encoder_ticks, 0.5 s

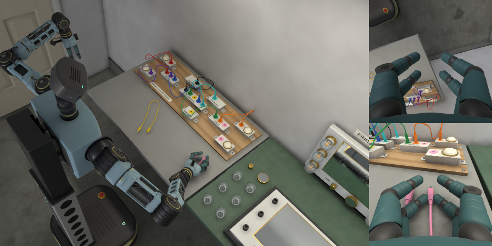R joints 36 71 -82 103 115 34 47, 540 -302 27, 94 21 -26, 22 -98 0, 22, tips 19 -19 131, 19 19 131, -19 12 129, -19 -11 129. L joints 108 108 -91 107 92 -100 -109, 336 528 229, 13 -5 -99, 33 95 0, 33, tips 19 25 131, 19 -25 131, -19 -25 131, -19 24 131. Torso joints 687. Base. Camera -219 -876 1500, 44 43 -79, 75 -65 7
2452,2851,1109,3216,3360,2438,2577,22,19,-19,131,19,19,131,-19,12,129,-19,-11,129,3276,3276,1016,3268,3099,914,806,33,19,25,131,19,-25,131,-19,-25,131,-19,24,131,687,0,0,2048

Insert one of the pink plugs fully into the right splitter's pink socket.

2478,2923,1124,3284,3387,2366,2563,21,19,-19,131,19,18,131,-19,-5,121,-19,6,121,3276,3277,1017,3268,3099,914,806,33,19,25,131,19,-25,131,-19,-25,131,-19,24,131,687,0,0,2048
